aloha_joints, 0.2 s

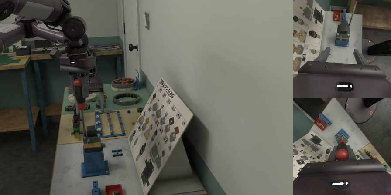R joints 135 3 -112 91 -70 45 122, 439 39 298, 0 -1 -100, -81 58 0, 29. L joints 118 66 -121 115 -50 28 61, 455 167 188, 4 -57 -82, -100 -7 0, 78. Torso joints 730. Base. Camera 548 -1034 646, 9 94 -33, 99 -11 -3
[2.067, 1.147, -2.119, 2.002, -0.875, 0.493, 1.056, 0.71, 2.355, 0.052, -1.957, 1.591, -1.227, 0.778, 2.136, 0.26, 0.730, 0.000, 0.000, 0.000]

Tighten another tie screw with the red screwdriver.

[2.069, 1.148, -2.118, 2.004, -0.877, 0.494, 1.057, 0.71, 2.381, 0.048, -1.972, 1.596, -1.206, 0.801, 2.119, 0.00, 0.730, 0.000, 0.000, 0.000]
